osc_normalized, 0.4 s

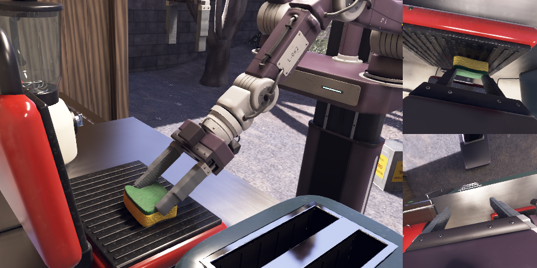R 433 -181 287, 0 0 -100, 0 100 0, 110. L 723 120 89, 78 -8 -61, 10 99 -1, 69. Camera 1029 580 428, -61 -69 -38, -77 64 7

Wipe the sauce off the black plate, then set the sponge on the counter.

[0.001, 0.002, 0.000, 0.000, 0.000, 0.001, -1.00, 0.005, 0.109, -0.004, 0.003, -0.004, 0.037, -0.23]
